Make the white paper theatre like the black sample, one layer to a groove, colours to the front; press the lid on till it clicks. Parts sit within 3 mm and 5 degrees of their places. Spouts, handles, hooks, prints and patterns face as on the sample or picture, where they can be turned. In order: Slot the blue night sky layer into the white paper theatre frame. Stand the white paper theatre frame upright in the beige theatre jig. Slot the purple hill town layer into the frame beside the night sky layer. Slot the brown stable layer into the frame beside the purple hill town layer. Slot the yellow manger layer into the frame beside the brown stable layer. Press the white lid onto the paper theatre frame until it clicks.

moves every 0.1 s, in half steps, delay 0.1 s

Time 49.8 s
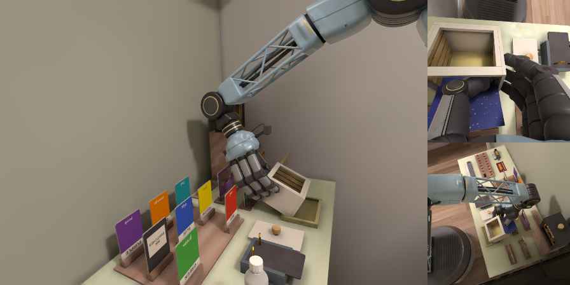C515 R533575395543582461446489417007t500484676i530514678m500514678r470513678e589464366

Rt500510496i500495498
Rm500495498
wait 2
R503494498504500507500
R509490495508500514500
R514482492511500519500
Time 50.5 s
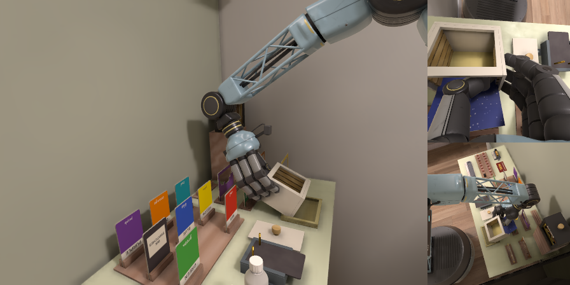C515 R533575395541583462446488417006t500484676i530514678m500514678r470513678e590463366

R514484492513500523500
R516482491514500524500
R517482490514500524500
R518484492514500524500
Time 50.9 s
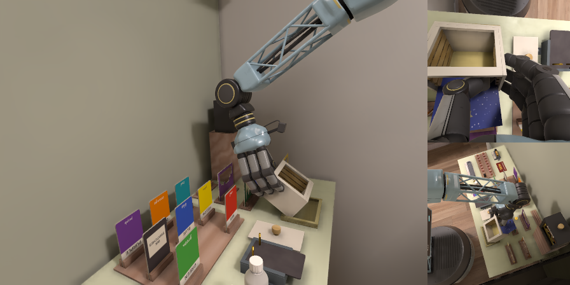C515 R536572394528591469448488416006t500484676i530514678m500514678r470513678e600453359

R518486492514500524500
R520486491511500524500
R519488489511500524500
R519490489514500524500
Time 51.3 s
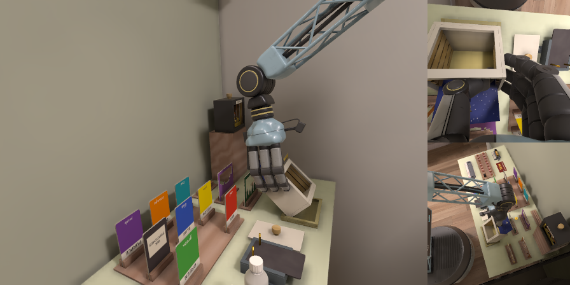C515 R539569392512597478450487414006t500484676i530514678m500514678r470513678e613443351

R519492489514500524500
R521494488514500524500
R522496490514500524500
R521498488514500524500
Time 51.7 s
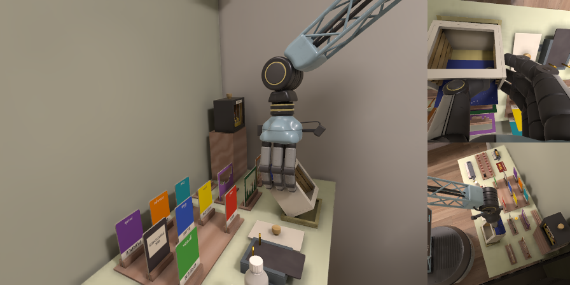C515 R543568390495599488452487413006t500484676i530514678m500514678r470513678e625436341

R519500489512500525500
R519500489511500524500
R518502487513498523500
R515502489510498517500
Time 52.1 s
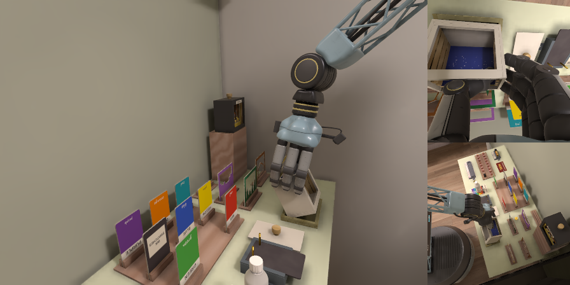C515 R547567388478597497454487412006t500485676i530514678m500514678r470513678e635431332

R510502494507500512500
R504502500504500507500
R502502499
hold
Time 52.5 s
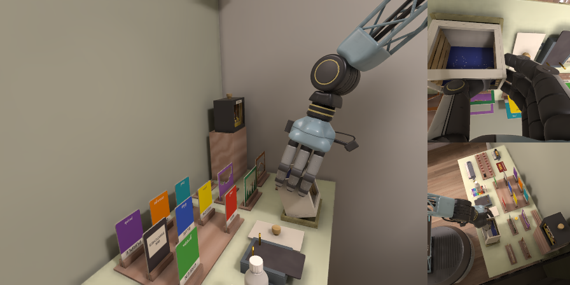C515 R549567387468595503456488411006t500485676i530515678m500514678r470513678e640430327

hold
R502500499500500504500
R503498498505500509500
R507498496507500512500
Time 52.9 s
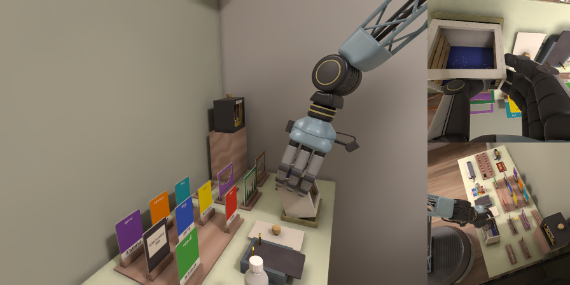C515 R549567387466594503456487411006t500485676i530515678m500514678r470513678e641429326

R507498496507500512500
R509500495505500513500
R509502495507500512500
R510502494508500514500
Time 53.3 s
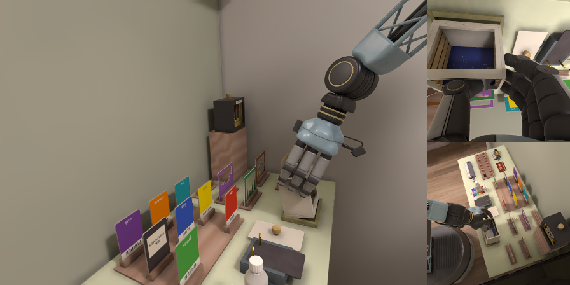C515 R550567386459591507457488410006t500485676i530514678m500514678r470513679e644429323

R509502492508500514500
R510504494507500512500
R510506494507500512500
R510506494504500511500
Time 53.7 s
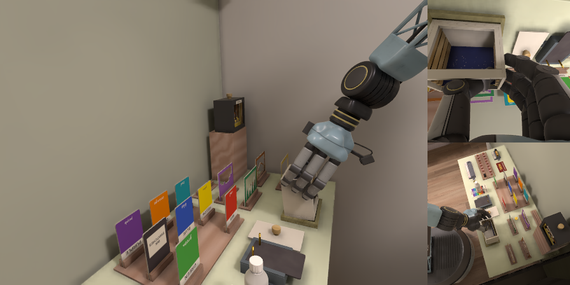C515 R552568385451586512458489410006t500485676i530514678m500514678r470513679e647428319

R509504495506500510500
R505502497
hold
hold
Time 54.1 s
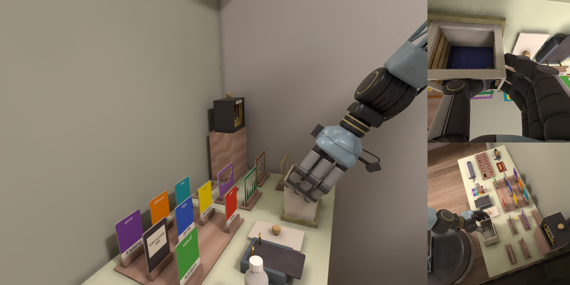C515 R554569384446583515459490409006t500485676i530514678m500514678r470513679e648428317

hold
R502502499499500498500t500505498i500497499m500497499r500497499
R505504497t500501500i500499500m500499500r500499500
Rt500499500i500501500m500501500r500501500
